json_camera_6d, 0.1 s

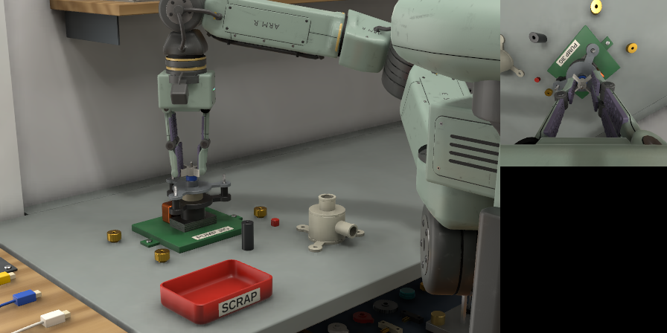R -97 -6 1234, 1 96 27, -100 -1 8, 26. Camera 444, -1 -96 -27
{"arm": {"position": [-0.097, -0.006, 1.234], "rotation": [-0.079, 0.271, -0.959, -0.997, -0.012, 0.079], "gripper": 0.026}}

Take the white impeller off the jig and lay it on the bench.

{"arm": {"position": [-0.098, -0.015, 1.231], "rotation": [-0.077, 0.271, -0.959, -0.997, -0.012, 0.077], "gripper": 0.018}}
